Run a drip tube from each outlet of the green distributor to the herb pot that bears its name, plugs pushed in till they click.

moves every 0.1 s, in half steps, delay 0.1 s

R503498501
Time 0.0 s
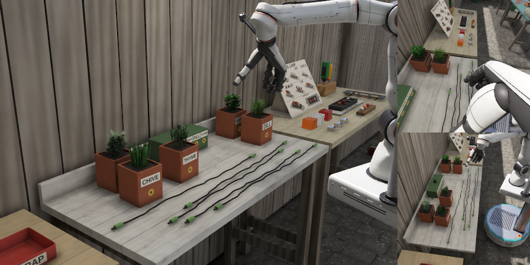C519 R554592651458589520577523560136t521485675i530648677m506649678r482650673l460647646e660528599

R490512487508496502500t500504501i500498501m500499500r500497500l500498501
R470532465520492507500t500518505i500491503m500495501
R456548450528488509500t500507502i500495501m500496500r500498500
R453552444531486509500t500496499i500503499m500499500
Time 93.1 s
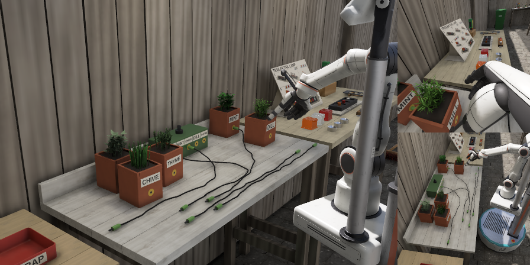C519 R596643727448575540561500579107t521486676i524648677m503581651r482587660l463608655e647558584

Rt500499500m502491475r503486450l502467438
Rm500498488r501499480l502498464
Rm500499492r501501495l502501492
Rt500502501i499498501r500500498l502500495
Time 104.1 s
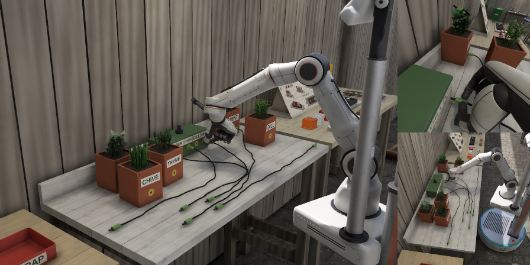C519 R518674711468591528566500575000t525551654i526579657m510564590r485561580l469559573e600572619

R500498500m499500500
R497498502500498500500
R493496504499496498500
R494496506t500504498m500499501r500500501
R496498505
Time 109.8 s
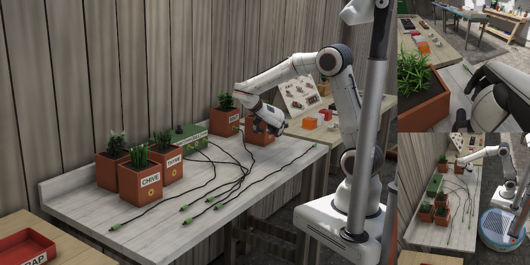C519 R585663715501590544600501496023t523535654i524598656m509562605r486557594l470556584e618564618

R601516505501540497500
R601520505501540497500
R601520505500540500500
R596522505500540500500
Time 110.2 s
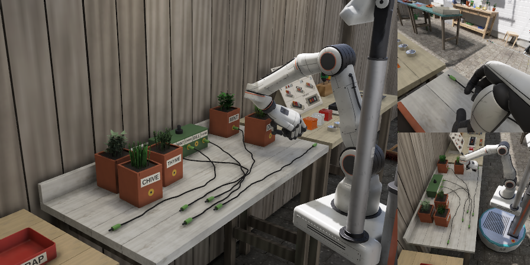C519 R607667716515589542594500467023t523535654i524598656m509562605r486557594l470556584e621565622

R598526504501540497500
R591526504501536497500
R558516503502522499500
R520504502
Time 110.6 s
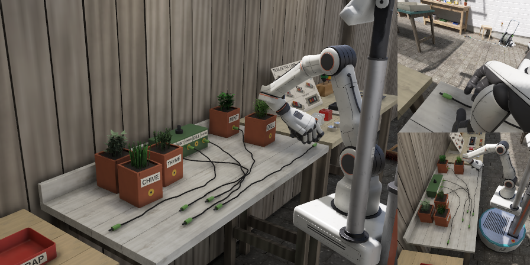C519 R629672716526589537581500442023t523535654i524598656m509562605r486557594l470556584e624566629

hold
R499498498499500498500
hold
hold
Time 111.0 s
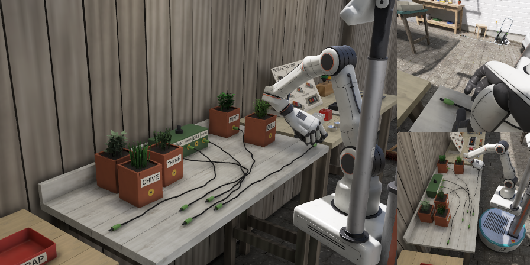C519 R631673717527589536579500439023t523535654i524598656m509562605r486557594l470556584e625567630

hold
hold
hold
R501500497
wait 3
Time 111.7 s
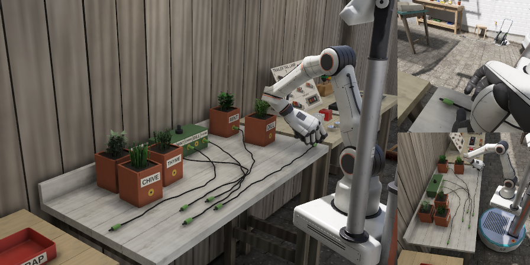C519 R631673717528589536579500439023t523535654i524598656m509562605r486557594l470556584e625567630

R516516516499500498500t501506500i500495500
R530532531498502497500
R531540533498502497500i501495500
R523534523499500498500
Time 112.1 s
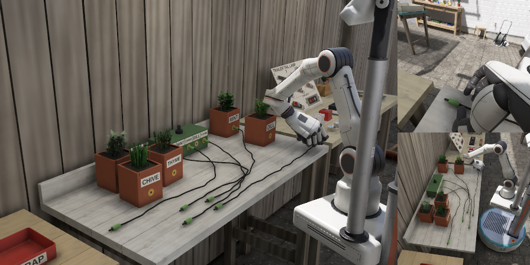C519 R635678721530589534579498438016t524540654i524593656m509562605r486557594l470556584e624569634

R513528511499500498500t500501500
R505520504t500499499i500498499
R502512499t500507497i501490496m500500497r500500497l500500498
Rt500499501i500499500m499500500r500501500l501500500
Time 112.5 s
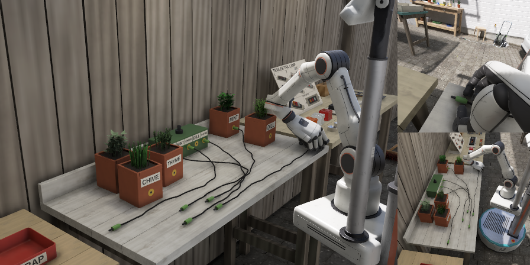C519 R637683723531589534578497438012t525542653i525591656m509562605r486557594l470556584e623572639

Rt500507499i501494498m500500498r500500498l501500498
Rt499497503i499505502m500500502r500500502l500500501
Rt499499503i500500502
Rt499502503i500498502
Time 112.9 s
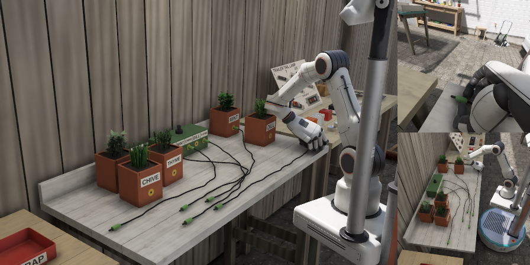C519 R637683723530589534579497438008t526546652i525588655m509562604r486557593l470556584e623572639

R502502499t499503502
Rt499504501i500495500
Ri500495500
Rt499503501i501495500
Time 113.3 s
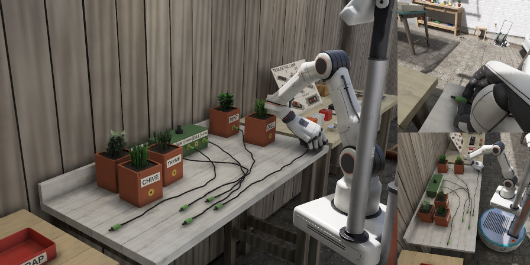C519 R637683723530589534579497438003t526548654i525584657m509562605r486557594l469556584e623572639

Ri501495500
Rt499499501i500499500
Rt499502499i500497498m500500499r500500499
Rt500505497i501495496m500500496r500500496l501501496
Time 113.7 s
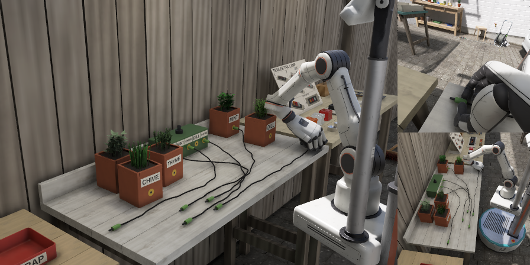C519 R637683723530589534579497438001t526549654i526580657m509562605r486557594l469556584e623572639

Rt500508497i501492496m500500495
Rm500500495r500500496l501501496
Rt499508498i501493497m500500495r500500496l501501497
Ri501493497m500500496r500500496l501501497
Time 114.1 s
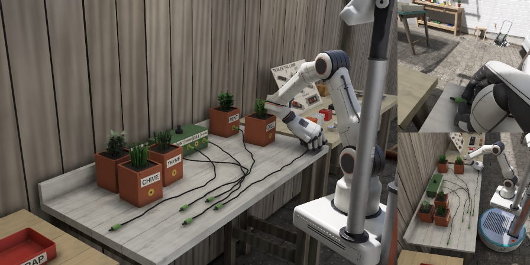C519 R637683723530589534579497438000t526550653i526579656m509562598r486557588l470557579e623572639

Rm500500496r500501496l500501497
Rt500508497m500500496r500501496l500500497
Ri501492496m500500496r500501496l500501497
Rm500500496r499501496l500501497
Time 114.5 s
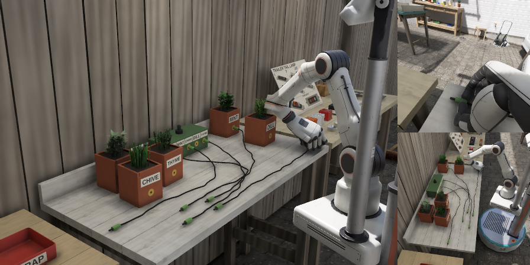C519 R637683723530589534579497438000t526550654i526579656m509562594r486558584l470558576e623572639

hold
Rm500502498r499502498l500501498
hold
R502502496
R502492496t500509497m500500499r500502499
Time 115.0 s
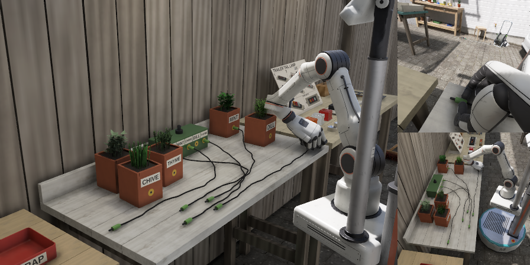C519 R637683723530589534579497438000t526550654i526578656m509564590r486560580l469560572e623572639

R502476496
R499454498500496500500t500507497i501494497
R495442499500492500500t500504498i500496498
R488448496500480500500t500504499i500497499
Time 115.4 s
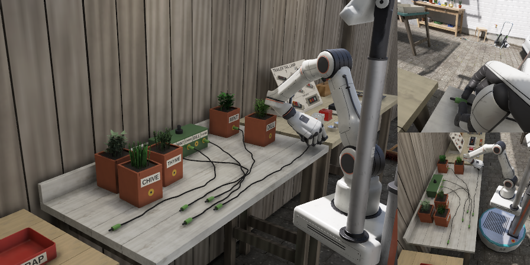C519 R637677723530589534580497440000t525551654i526579656m509564589r486561579l469560572e624571637

R481466495500468500500i501496499m500500501
R476478496501464502500t501505498i501495498
R476484496501464502500t501506497i501494497
R476486496500464500500t501507497i501493497
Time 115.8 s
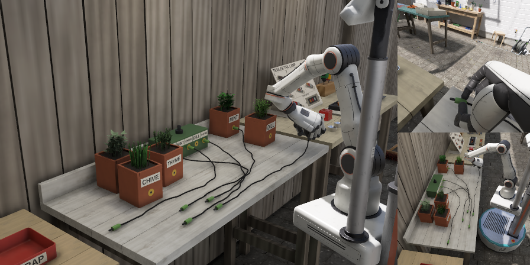C519 R632670723520589540591497459000t525550654i526579657m509564590r486561579l469560572e627565627

R476488496500462500500t501508496i501493496m500500499
R476490496501462502500t501509496i502492496
R476490496501462502500
R479492496501464502500t501510496i501491496
